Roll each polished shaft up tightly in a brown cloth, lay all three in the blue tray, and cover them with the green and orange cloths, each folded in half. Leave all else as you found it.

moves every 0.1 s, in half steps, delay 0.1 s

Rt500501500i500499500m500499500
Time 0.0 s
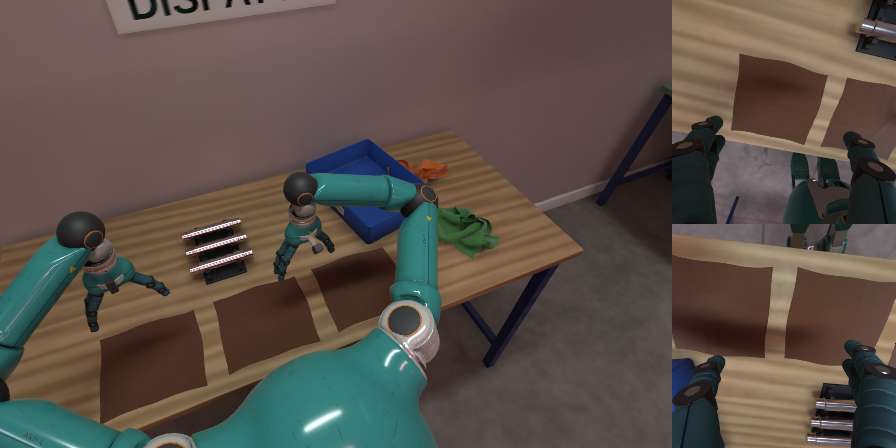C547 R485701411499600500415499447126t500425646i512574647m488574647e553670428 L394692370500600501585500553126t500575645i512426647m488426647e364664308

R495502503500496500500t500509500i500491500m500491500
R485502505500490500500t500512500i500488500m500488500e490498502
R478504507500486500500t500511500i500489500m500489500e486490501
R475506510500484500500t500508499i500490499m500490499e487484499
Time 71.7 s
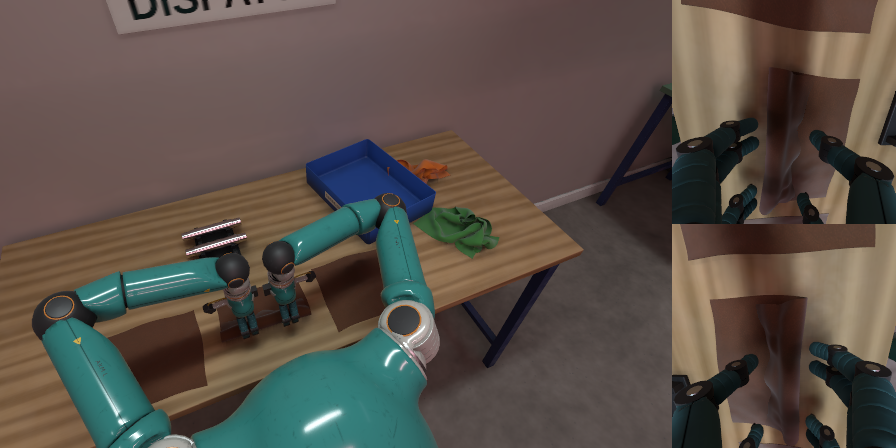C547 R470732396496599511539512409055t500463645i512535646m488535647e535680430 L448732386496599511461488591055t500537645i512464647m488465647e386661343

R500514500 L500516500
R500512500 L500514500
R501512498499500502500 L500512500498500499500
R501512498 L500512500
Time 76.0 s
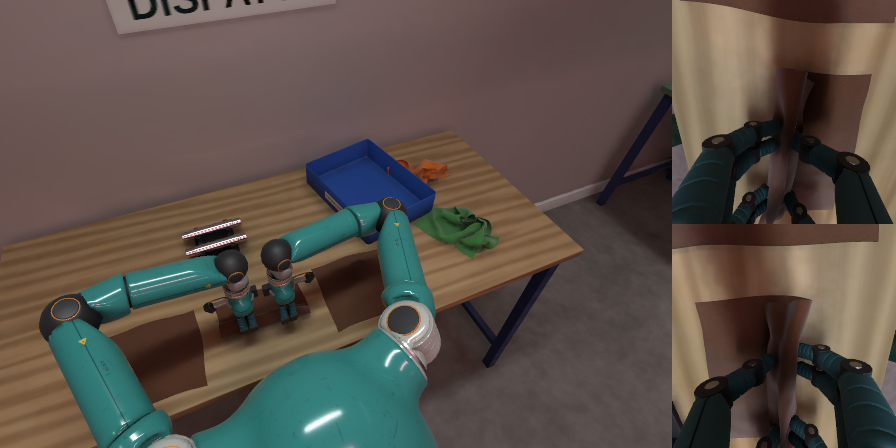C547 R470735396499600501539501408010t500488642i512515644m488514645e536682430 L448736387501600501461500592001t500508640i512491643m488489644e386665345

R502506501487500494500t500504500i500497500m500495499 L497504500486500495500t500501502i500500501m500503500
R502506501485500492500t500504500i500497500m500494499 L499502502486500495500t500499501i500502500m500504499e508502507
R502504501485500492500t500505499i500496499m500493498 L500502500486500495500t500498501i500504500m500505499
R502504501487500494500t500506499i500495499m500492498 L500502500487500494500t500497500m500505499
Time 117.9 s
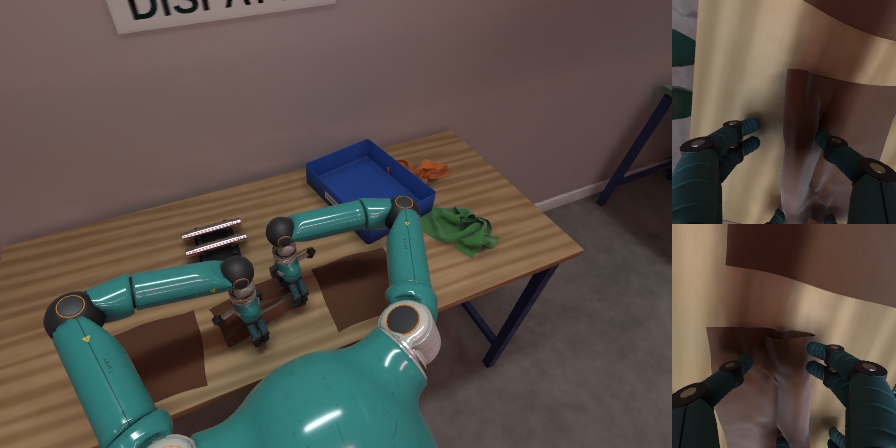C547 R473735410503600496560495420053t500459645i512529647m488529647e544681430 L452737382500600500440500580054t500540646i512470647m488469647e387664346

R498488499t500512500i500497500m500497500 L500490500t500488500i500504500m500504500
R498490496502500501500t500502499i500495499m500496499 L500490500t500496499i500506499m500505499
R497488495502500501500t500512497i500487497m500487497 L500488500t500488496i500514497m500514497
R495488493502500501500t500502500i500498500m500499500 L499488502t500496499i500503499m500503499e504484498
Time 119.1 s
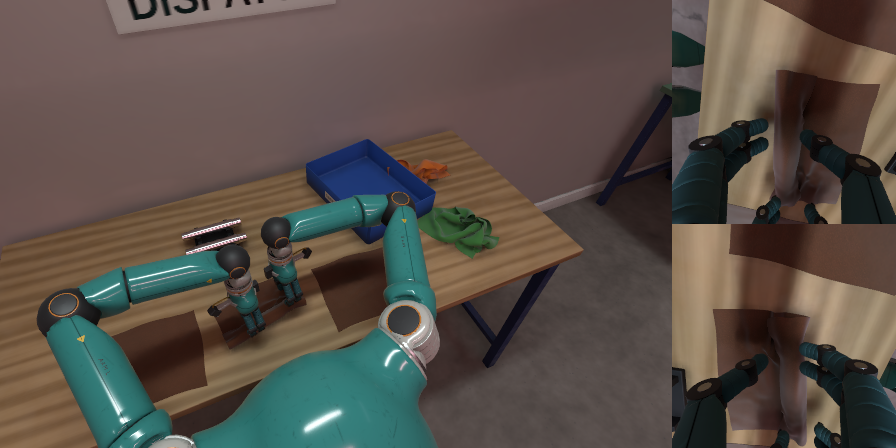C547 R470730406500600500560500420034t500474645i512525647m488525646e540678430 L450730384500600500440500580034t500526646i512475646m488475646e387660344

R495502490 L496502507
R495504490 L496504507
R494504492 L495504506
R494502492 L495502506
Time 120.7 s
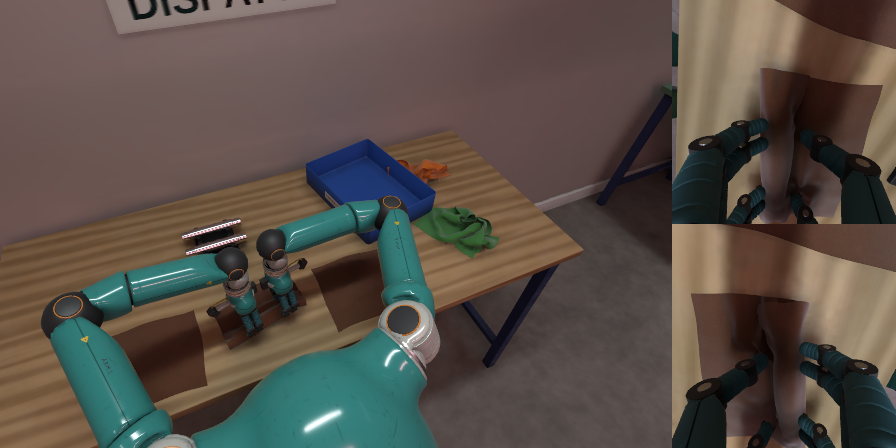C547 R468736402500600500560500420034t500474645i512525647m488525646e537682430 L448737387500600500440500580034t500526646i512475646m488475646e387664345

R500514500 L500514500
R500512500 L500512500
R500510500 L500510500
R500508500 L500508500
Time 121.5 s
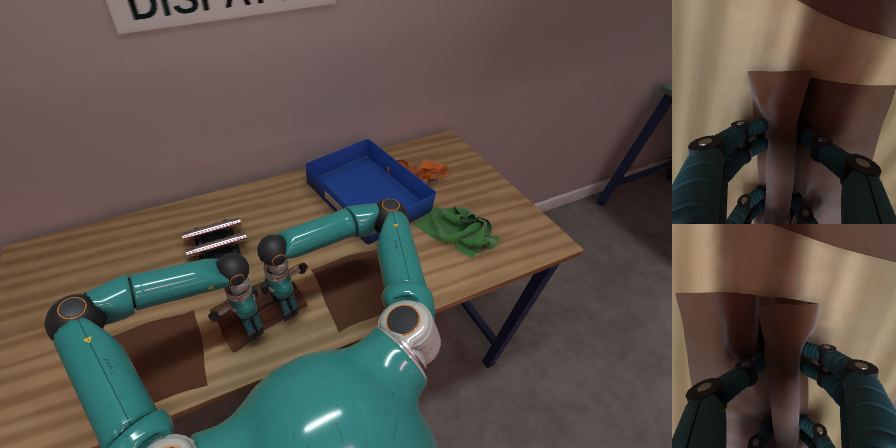C547 R468740402500600500560500420034t500474645i512525647m488525646e537684430 L448741387500600500440500580034t500526646i512475646m488475646e387666346

hold
hold
hold
R500500500 L502498501
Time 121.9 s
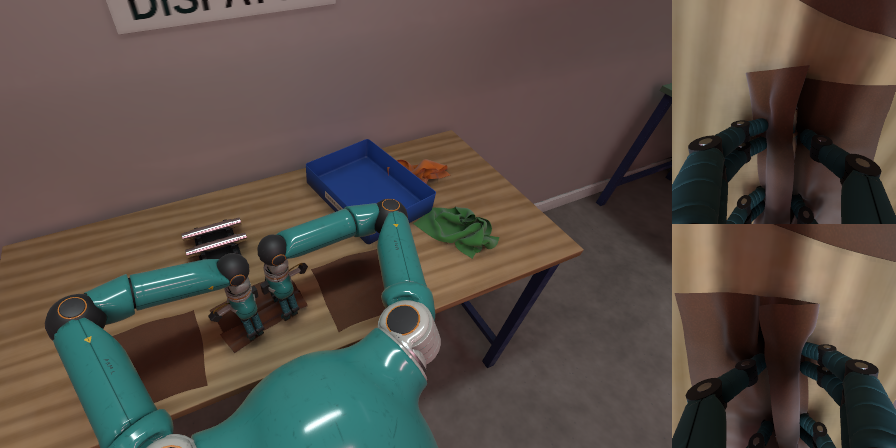C547 R468740402500600500560500420034t500474645i512525647m488525646e537684430 L448741387500600500440500580034t500526646i512475646m488474647e387666346

R500498500t500499501 L502496501
R500496500 L500494500
R500494500 L500494500
R500494500t500501500 L500494500
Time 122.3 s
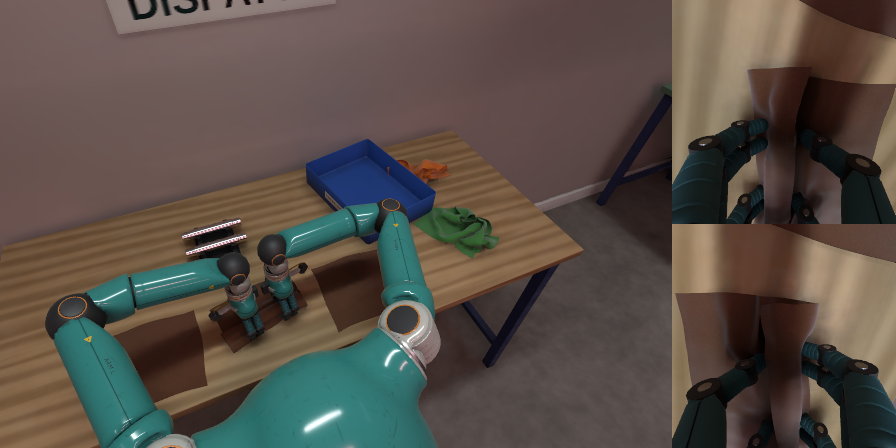C547 R468740402500600500560500420035t500473646i512525647m488525646e537684430 L448740387500600500440500580034t500526646i512475646m488474647e387666346

R500496500
L499498502
hold
hold
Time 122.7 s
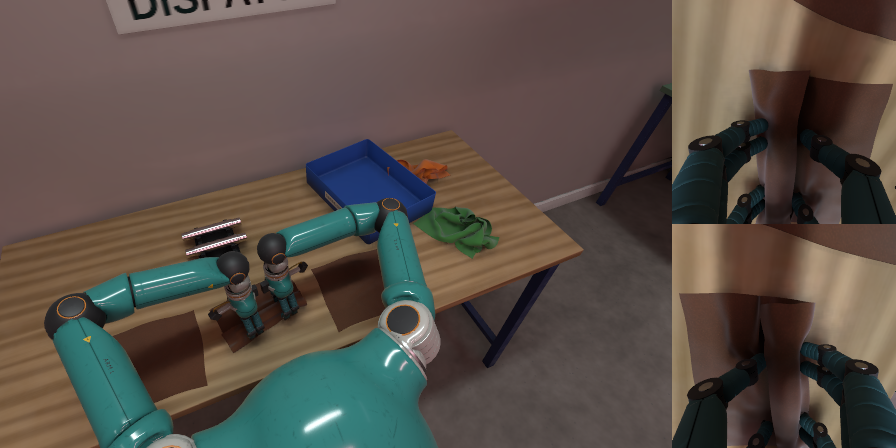C547 R468739402500600500560500420034t500474646i512525647m488525646e537683430 L448739387500600500440500580034t500526646i512475646m488474647e387665346

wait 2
R499498502502500501500t500492500i500508500m500508500 L499500502502500501500t500508500i500492501m500492500
R497498503t500484500i500516500m500516500 L497498503t500517500i500483501m500484500
R497498503502500501500t500476499i500523500m500524500 L497498503503500503500t500524500i500476500m500477500
R497498503502500501500t500473499i500527500m500527500 L497498503t500526500i500474500m500474500
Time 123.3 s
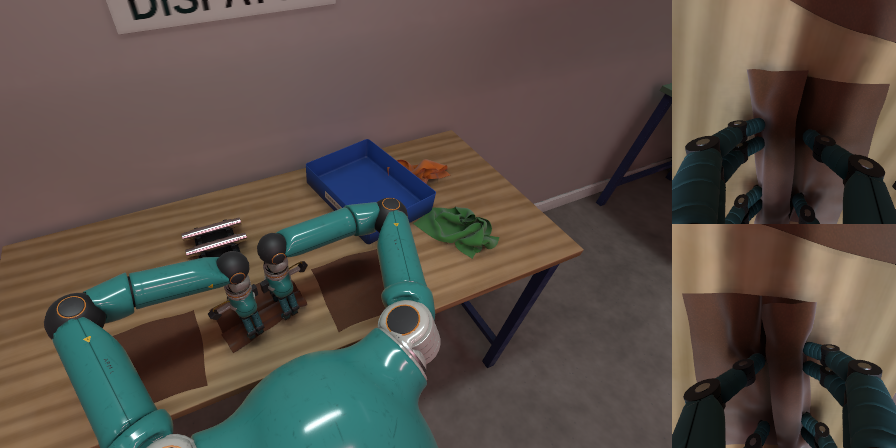C547 R467739402500600501560501420047t500468646i512531647m488531647e537683430 L448739387500600500440500580047t500533646i512468647m488468647e387665346

R497498503503500503500 L497500503502500501500i500481499
R499498504 L497498503502500501500m500489499
R499500504503500503500 L497498503503500503500t500504499
R496498505 L497498503
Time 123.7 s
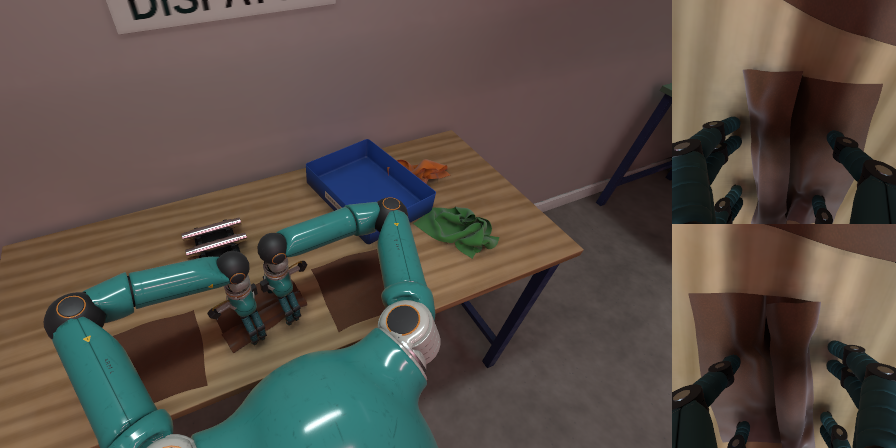C547 R467738403498600502560503420099t500441645i512557647m488557647e537683430 L447739388498600502440497580098t500558646i512443647m488443647e387664346

R497498503502500501500 L497500503502500501500
R497498503502500501500 L496498505502500501500
R497500503504500501500 L497498503503500503500
R496498505e502490501 L499498504
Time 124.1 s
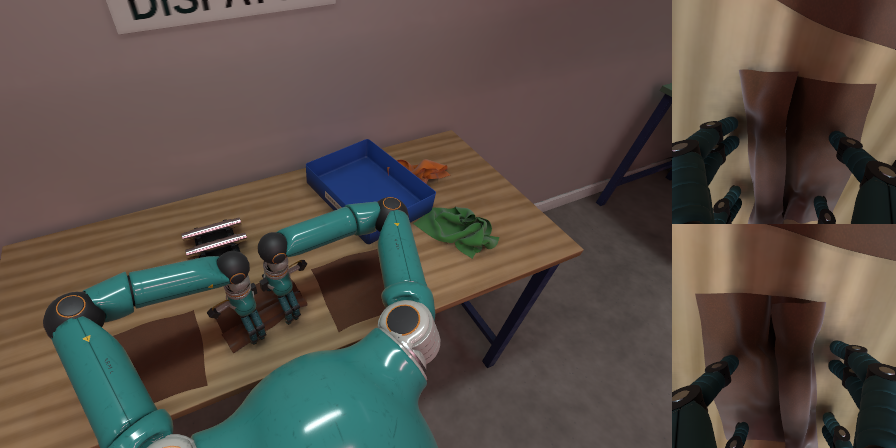C547 R466738404497600504560505420100t500441645i512558647m488558647e537683430 L446738389497600504440495580099t500559645i512442646m488442647e387664346

R497498503502500501500 L499500504502500501500
R497498503503500503500 L497500503503500500500
R497500503 L497500503504500501500
R496498505502500501500 L497498503503500503500
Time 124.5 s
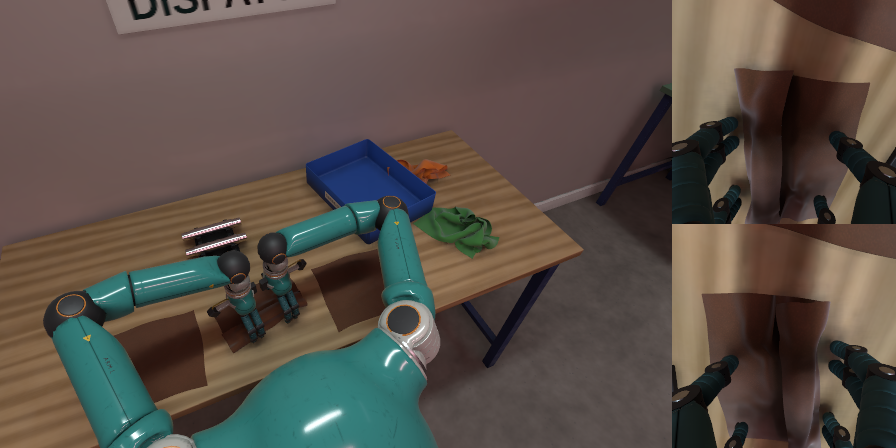C547 R466738405496600506560508420100t500441645i512558647m488558647e537681430 L446738390496600506440493580099t500559645i512442646m488442647e387664345

R496498505502500501500 L497498503
R497498503503500503500 L496498505502500501500
R497498503 L496498505503500503500
R499498504502500501500 L497498503
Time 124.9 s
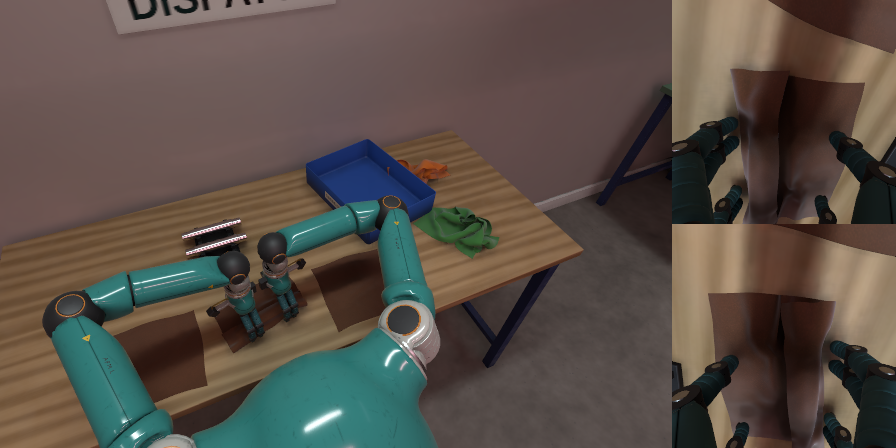C547 R465737406494600508560510420100t500441645i512558647m488558647e537681430 L445738391494600508440491580099t500559645i512442646m488442647e387663345

R499498504503500503500 L497498503502500501500
R497498503 L497498503502500501500
R497500503502500501500 L497498503503500503500
R496500505502500501500 L497498503
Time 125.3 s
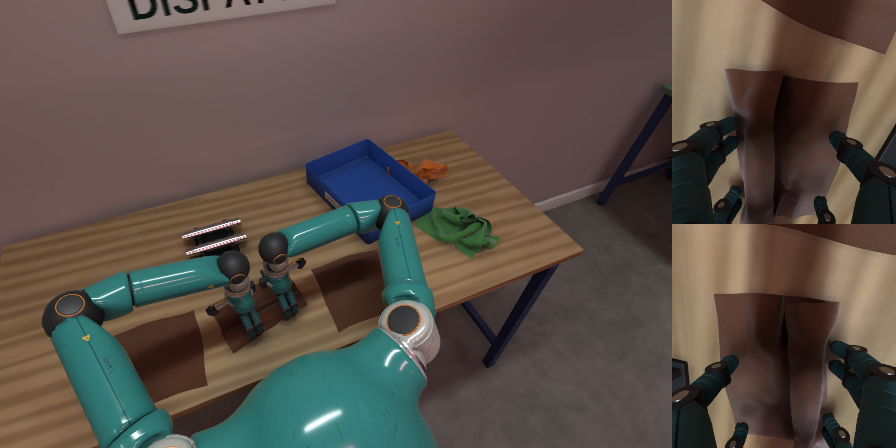C547 R464737407493599509560512421100t500441645i512558647m488558647e537681430 L445737391493599509440489580099t500559645i512442646m488442647e388663345

R497498503503500503500 L499498504502500501500
R497498503 L498498506503500503500
R497498503502500501500 L496500505
R497498503502500501500 L497500503502500501500
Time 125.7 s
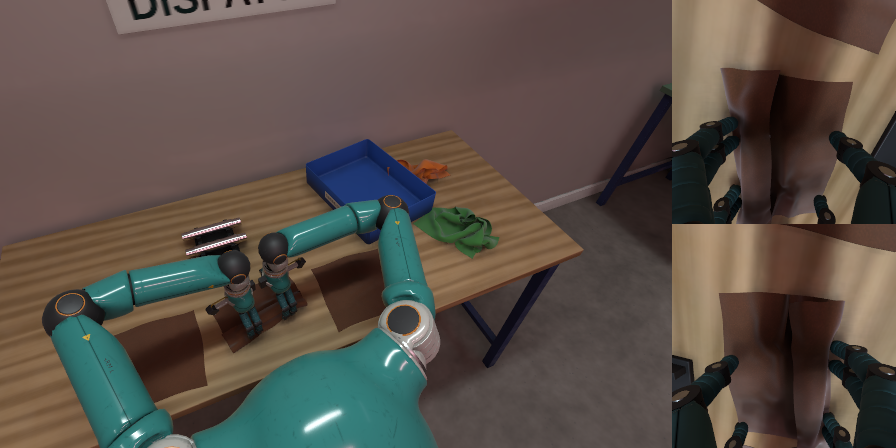C547 R464737407492599511560514421100t500441645i512558647m488558647e537681430 L444737392491599511441486579099t500559645i512442646m488442647e388662346

R497500503
hold
hold
hold
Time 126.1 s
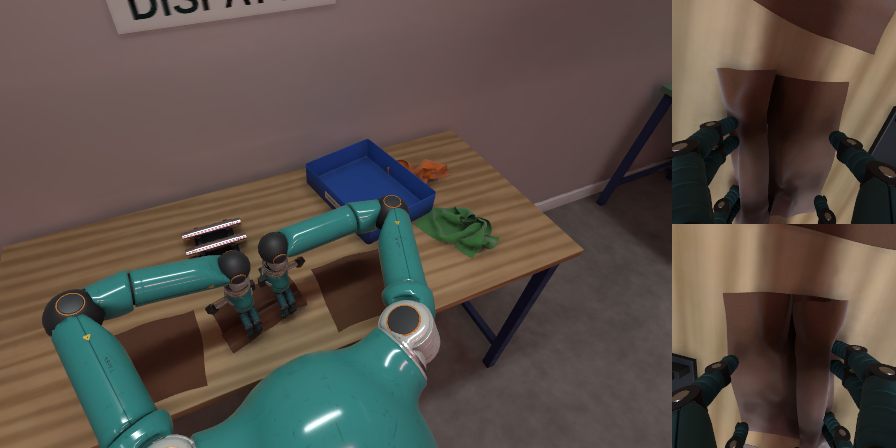C547 R463737408491599511560514421100t500441645i512558647m488558647e537681430 L444737393491599511441485579099t500559645i512442646m488442647e388662346

L499500502
R499500502 L497500503
R497498503 L497500503
R497498503502500501500 L497498503
R497496503 L499496502503500500500
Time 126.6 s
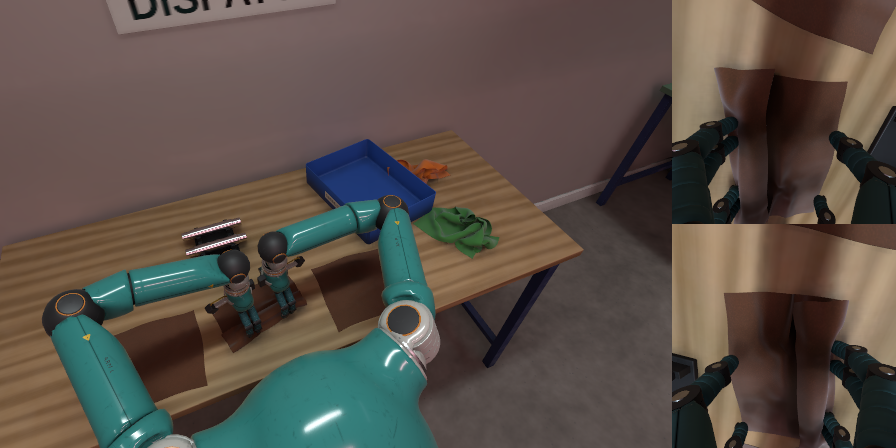C547 R463736408491599512559515421100t500441645i512558647m488558647e537681430 L443737393491599511441486579100t500559645i512442646m488442646e388662345

R500496503 L499496502
R500494503 L499494502
R499494502 L499494502
R499494502502500501500 L499494502502500501500
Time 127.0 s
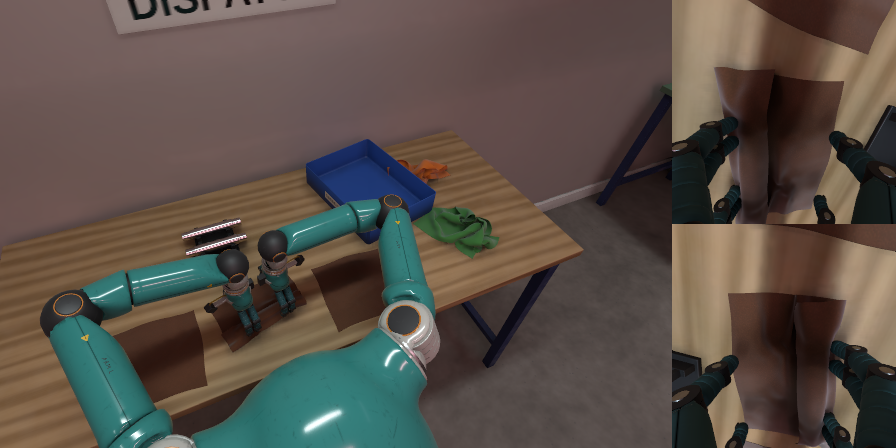C547 R463735409491599512559515421100t500441645i512558647m488558647e537680430 L443736394491599513441485579100t500559645i512442646m488442646e387662345

R499494502 L499494502
R497494503 L497494503
R497494503503500500500 L497494503
R497496503 L497496503502500501500
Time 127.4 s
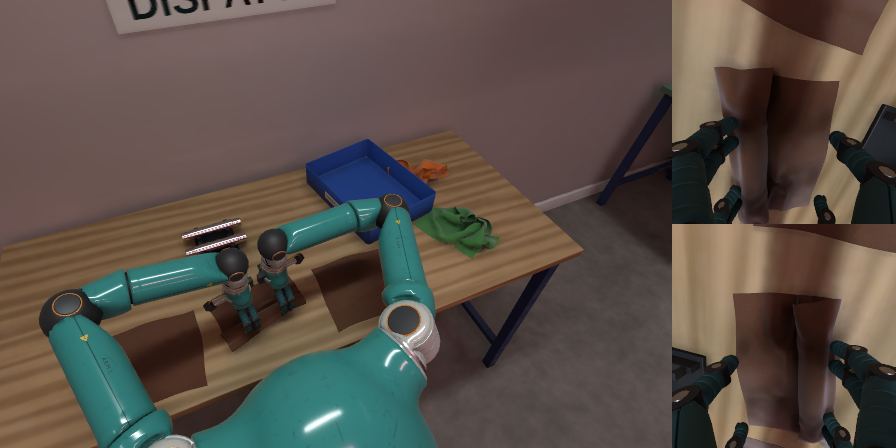C547 R462734409490599513559517421100t500441645i512558647m488558647e537680430 L443734394491599513441484579100t500559645i512442646m488442646e387661345

R497496503 L497496503
R497496503 L497496503
R497494503502500501500 L499494504
R497494503 L499494504502500501500
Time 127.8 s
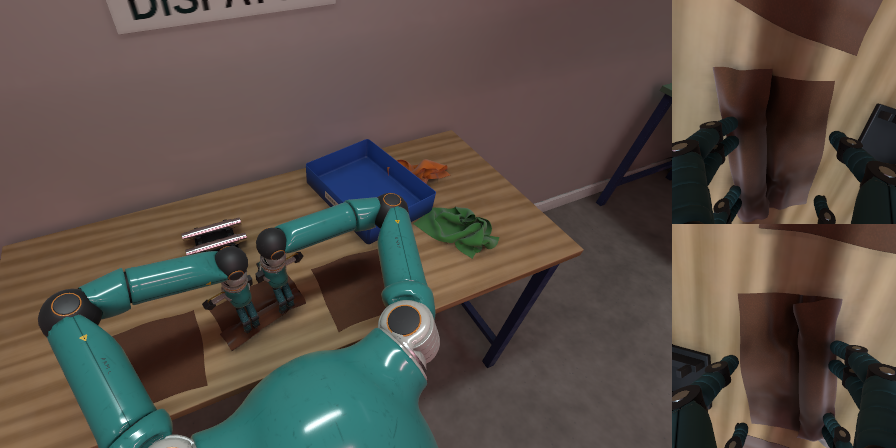C547 R462733410490598514559517421100t500441645i512558647m488558647e537679430 L442733395490599514441483579100t500559645i512442646m488442646e387660345

R497496503 L497494503
R498496506 L497496503
R498496506502500501500 L497496503
R497496503 L497496503
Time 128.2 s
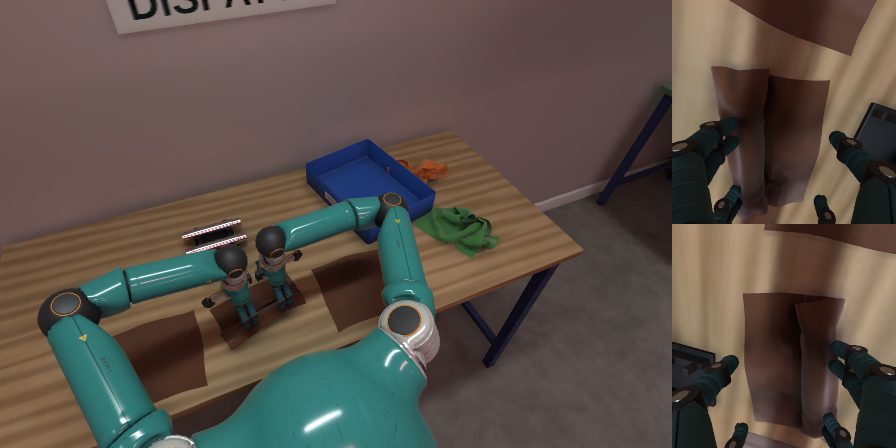C547 R461732411489598515559518422100t500441645i512558647m488558647e537679430 L442732396489598515441482579100t500559645i512442646m488442646e388660345

R497498503 L496496505502500501500
R497498503
R497498503 L497498503
R497498503502500501500 L496498505
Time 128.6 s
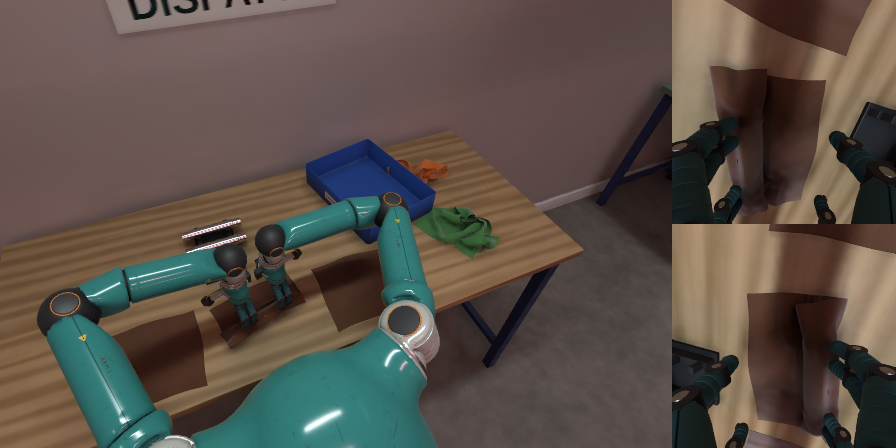C547 R461731412489598515559519422100t500441645i512558647m488558647e536678430 L441732396489598515441481579100t500559645i512442646m488442646e388660344

R496498505 L496498505502500501500
L497498503
R497500503
L499500502
